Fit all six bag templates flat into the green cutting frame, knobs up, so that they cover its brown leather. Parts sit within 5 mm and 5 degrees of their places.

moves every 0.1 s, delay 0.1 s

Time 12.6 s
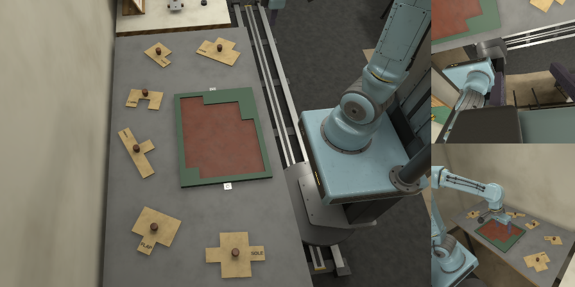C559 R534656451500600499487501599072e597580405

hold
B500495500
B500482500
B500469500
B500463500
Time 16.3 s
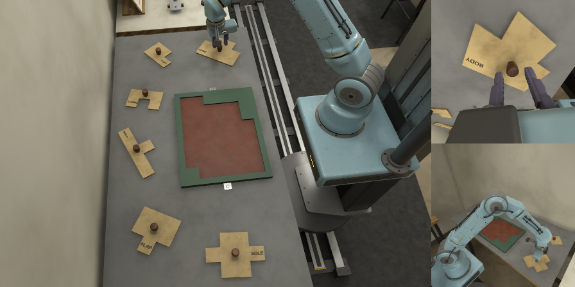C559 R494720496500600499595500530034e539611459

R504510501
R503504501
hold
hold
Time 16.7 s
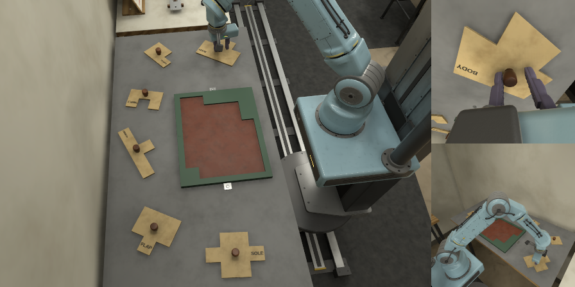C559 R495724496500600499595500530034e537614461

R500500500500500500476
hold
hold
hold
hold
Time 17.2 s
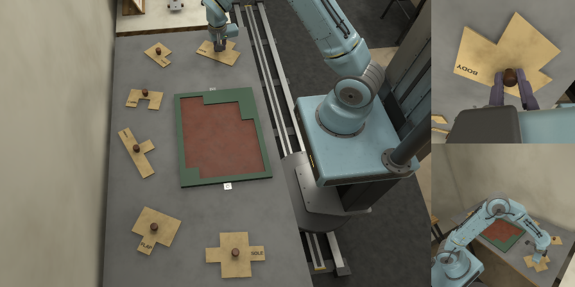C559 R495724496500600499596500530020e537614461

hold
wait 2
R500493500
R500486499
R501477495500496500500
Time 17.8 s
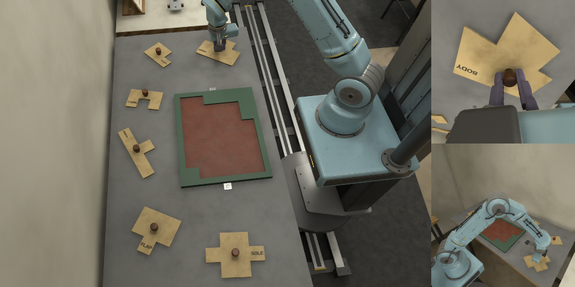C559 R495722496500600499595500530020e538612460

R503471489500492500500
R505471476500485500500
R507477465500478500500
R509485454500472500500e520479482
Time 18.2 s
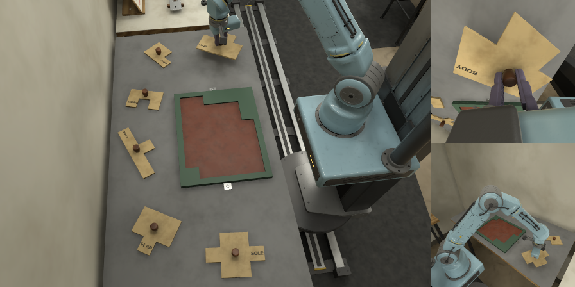C559 R496711489500600500589500546020e546603453

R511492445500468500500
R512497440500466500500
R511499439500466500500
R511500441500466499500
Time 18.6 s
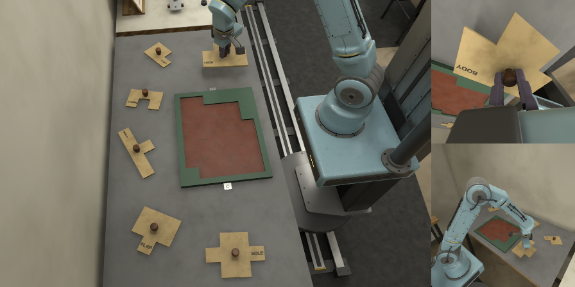C559 R502708465500600500557500582011e553595443

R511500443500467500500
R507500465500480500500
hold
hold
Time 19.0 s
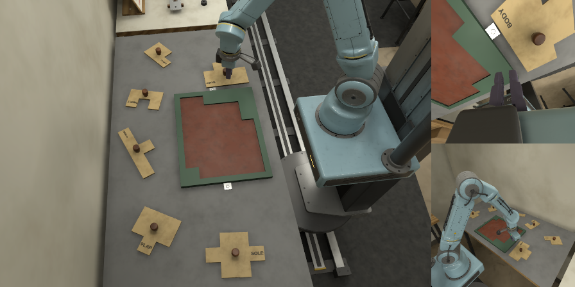C559 R506708446500600500522500597010e555592437

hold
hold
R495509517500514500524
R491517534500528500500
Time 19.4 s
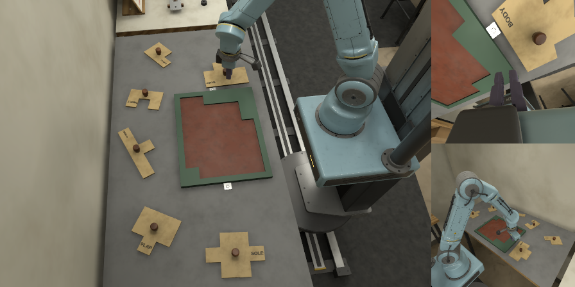C559 R505708446500600500523500597010e555592438

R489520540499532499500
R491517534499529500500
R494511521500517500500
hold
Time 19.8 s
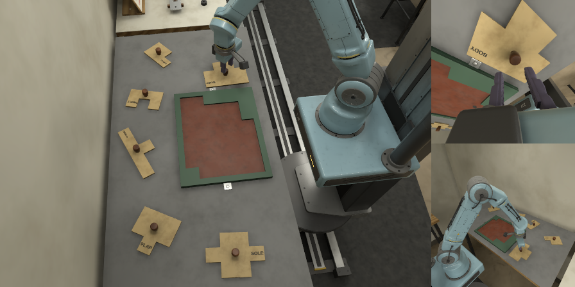C559 R501716462501600499564501577034e546600445

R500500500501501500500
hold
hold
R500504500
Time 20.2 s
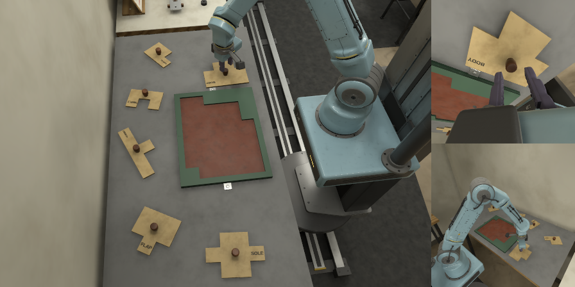C559 R501716463501600500566500575034e546600445

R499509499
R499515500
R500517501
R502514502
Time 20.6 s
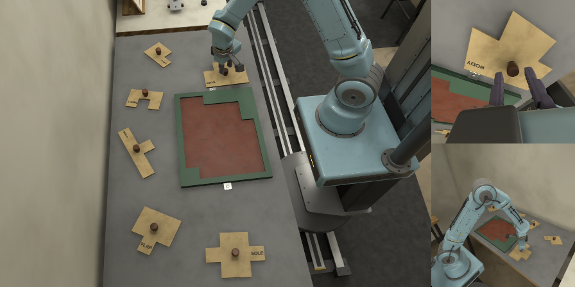C559 R500721463501600500566500576034e542603446

R503508503
R503504503
hold
hold
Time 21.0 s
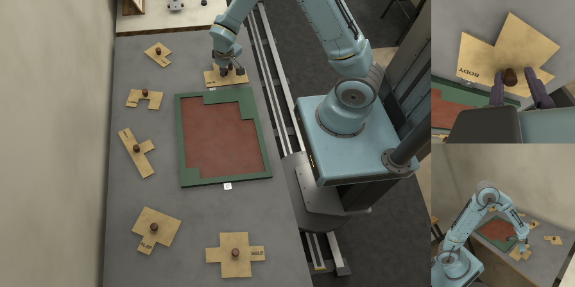C559 R501724464501600500566500575034e541604447

R500500499500499500476
hold
hold
hold
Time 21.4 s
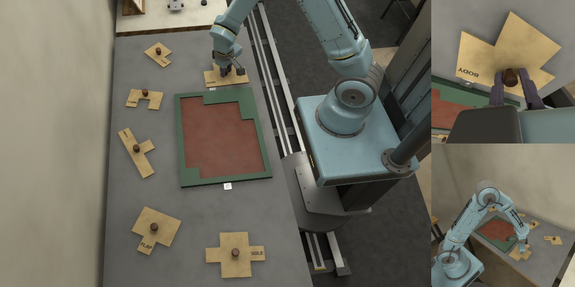C559 R501724464501600500565500576020e541604447

hold
hold
R500493500
R500485500
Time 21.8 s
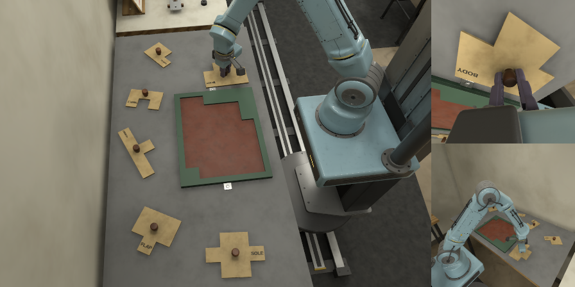C559 R501724464501600500565500576020e542603447

R501477496500497500500
R502471489500493500500
R505471478500486500500
R507477468500479500500
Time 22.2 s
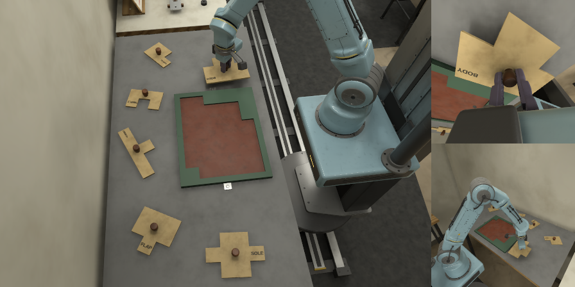C559 R502713460500600500559500581020e549596442

R508485456500473500500
R510493449500471500500
R511497445500468500500
R511499445500468500500
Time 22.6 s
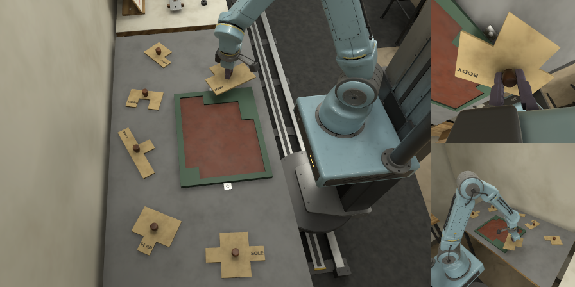C559 R506708440500600500521500598020e556591433

R511500445500468500500
R511500445500468500500
R511499446499469500500
R511500447499469500500
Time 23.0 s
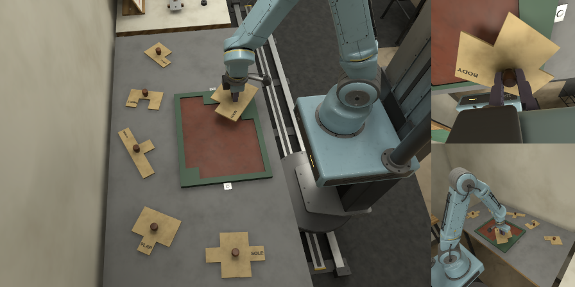C559 R512708416500600500472500596020e557589425

R510501450500470500500
R509504454500473500500
R507510466499479500500e487506491
R505517478499486500500e482509493
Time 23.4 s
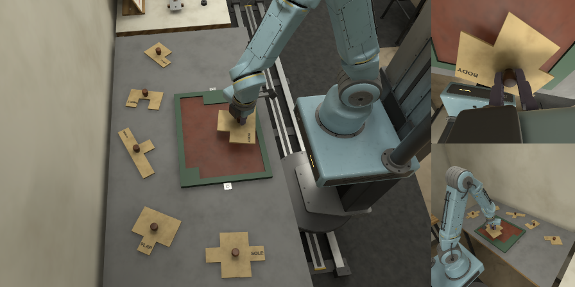C559 R516709395500600500434500575020e554590418

R502521488500492500500e480511491
R501521494500496500500
R501513498
hold
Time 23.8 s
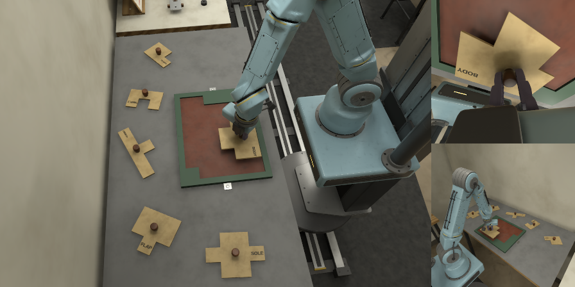C559 R517718391500600500426500567020e547595415

hold
hold
R502502501
R504504502501500500500
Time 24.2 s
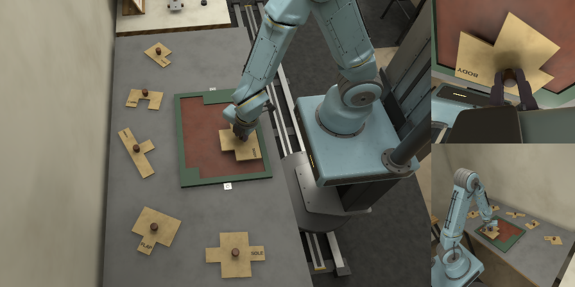C559 R517718391500600500426500567020e547595415

R503505502
R501505501
R500505500
R500505500
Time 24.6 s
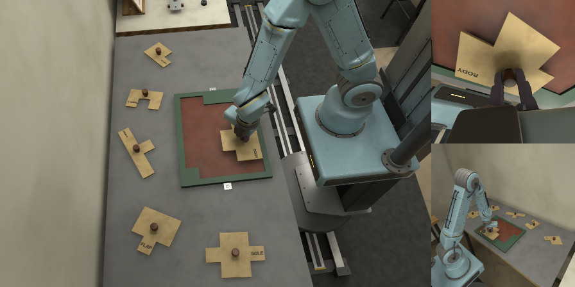C559 R518720391500600500426500568020e546595413

R501505500
R502504500
hold
hold
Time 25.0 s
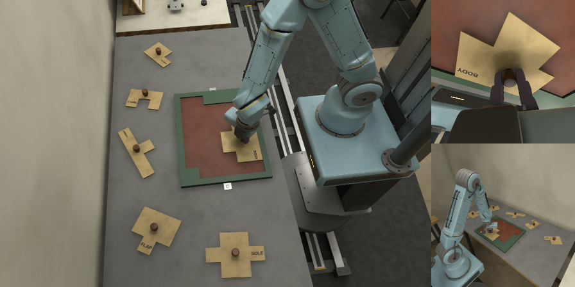C559 R519722391500600500426500568020e544596412

hold
R500501500500500500514
hold
hold
hold
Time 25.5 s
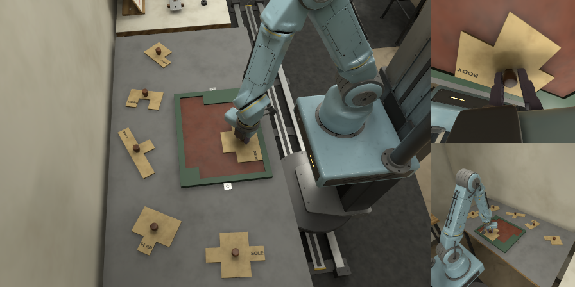C559 R519723391500600500426500568033e544597412

hold
hold
R501497500
R502492498
R502485497
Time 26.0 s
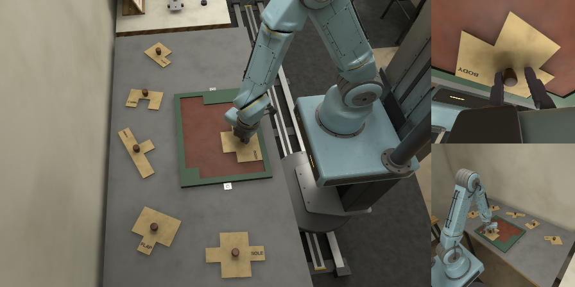C559 R519722391500600500426500568034e544596412

R500478497
R493475492500502500500
R484481483500503500500
R474489472500503500500
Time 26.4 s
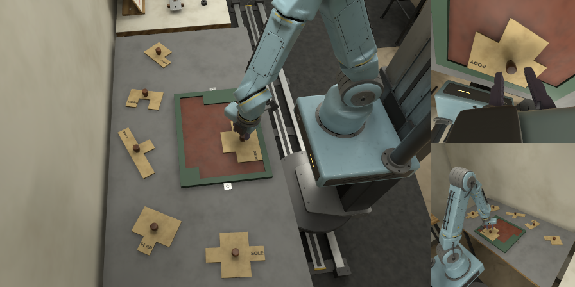C559 R517712388500600500428499569034e551592415

R467494463500504499500
R463498458500504499500
R461500456500504500500
R462500457500505501500
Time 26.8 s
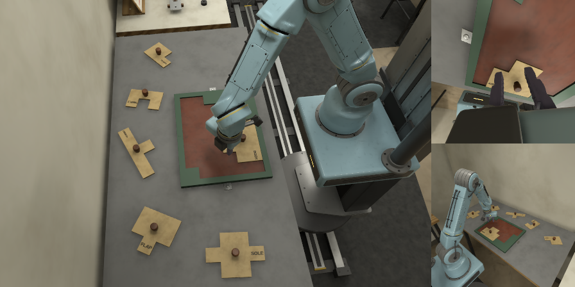C559 R503710372501600501432500573034e544597409

R462500457500505501500
R461501457500505500500
R462500457499505500500
R462500457499504501500
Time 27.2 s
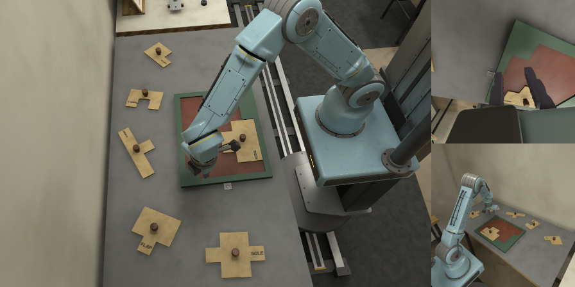C559 R486710352501600501437500578034e533607398

R461500456500504501500
R463502458500505500500
R465504461500504500500
R467506464500504501500
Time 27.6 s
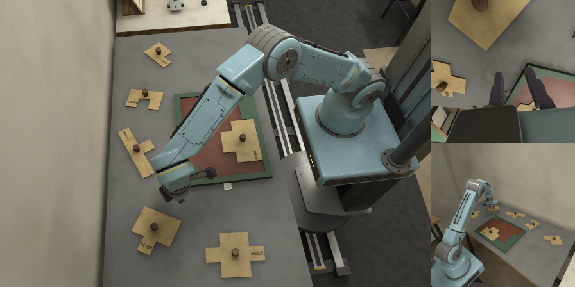C559 R468711331501600501443500582034e523626381

R471508468499504501500
R475509472499503501500
R480510478500502500500
R486509483500502500500
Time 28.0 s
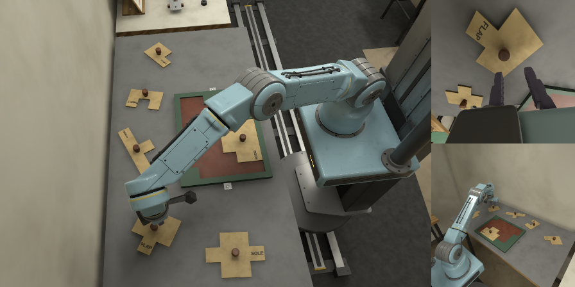C559 R457714319501600500447500585034e518645370

R491505491
hold
hold
hold
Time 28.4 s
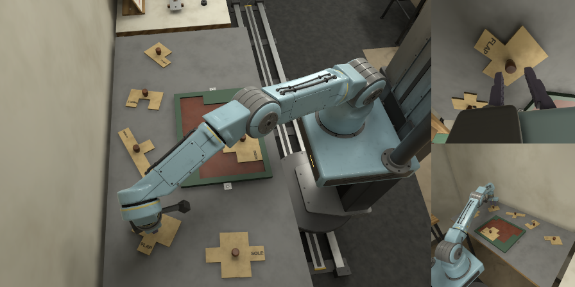C559 R455716317500600500448500586034e517651367

R502505499
R504510499499500500500
R502515500
R499516501
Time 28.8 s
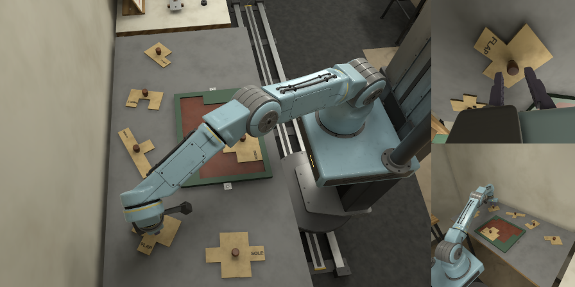C559 R456720317500600499448501586034e517651368

R498514502
R498509504
R499504503
hold
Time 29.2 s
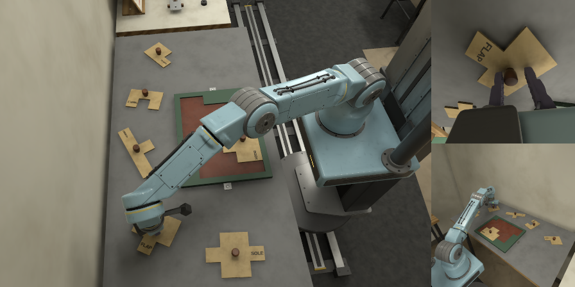C559 R455724318501600499448501586034e516653368

hold
R500499500500500500476
hold
hold
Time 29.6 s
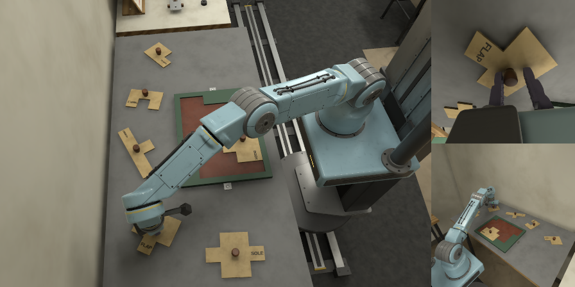C559 R455724318501600499448501586022e516652368

hold
hold
hold
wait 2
R500494500
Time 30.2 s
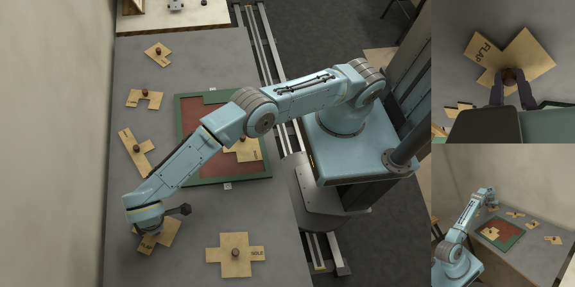C559 R455724318501600499448501586019e516652368

R500486501
R502476504500499500500
R505471510500498500500
R509471520500497500500
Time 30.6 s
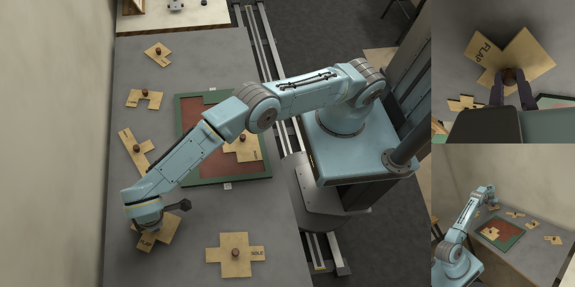C559 R456715320500600499447501585019e517645370

R514477530500496500500e506457530
R519485539500494500500
R523491545501493500500
R524496548501493499500
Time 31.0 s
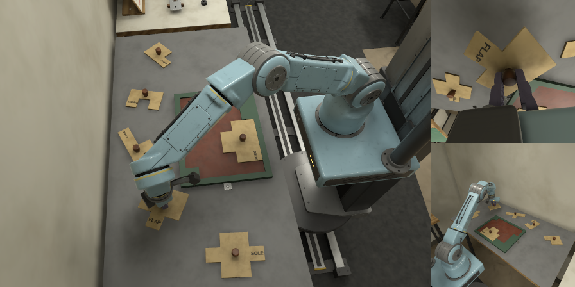C559 R462708333500600499441501581019e520630381

R524498550500493499500
R524500551500493500500
R525500550500493500500
R525500550500493499500
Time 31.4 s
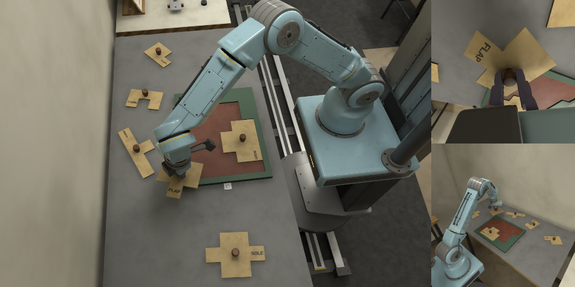C559 R474707358500600499432500573019e528612401

R524499550500493499500
R524499550501493500500
R525500549501493500500
R524500549500493500500
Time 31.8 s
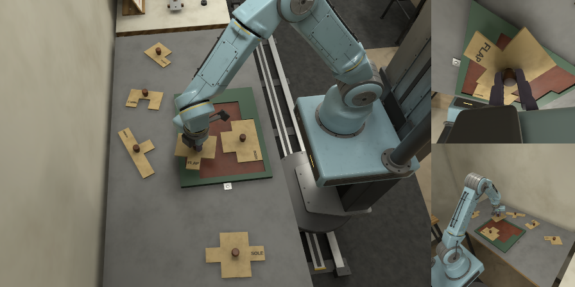C559 R485707380500600500424500565019e536602414

R524500550500493500500
R524499550500493500500e520487530
R524500549500493500500e520489529
R523501547500493499500
